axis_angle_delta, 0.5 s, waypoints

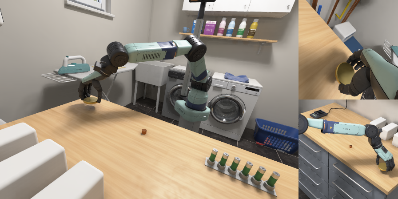R 212 -732 46, 0 0 -100, -48 -88 0, 60, tips 15 10 124, 21 86 125, 4 85 126, -12 80 122, -27 81 109. Camera 840 -681 313, -87 31 -38, 29 95 11

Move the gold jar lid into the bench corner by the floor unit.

position: -1.9 -1.0 -3.0; rotation: -0.13 -0.02 -0.99 1.6; gripper: 4.4; thumb: 0.0 1.0 -0.1; index: 0.0 -0.7 0.0; middle: 0.0 -0.4 0.0; ring: 0.0 0.0 0.0; little: 0.0 0.1 0.0
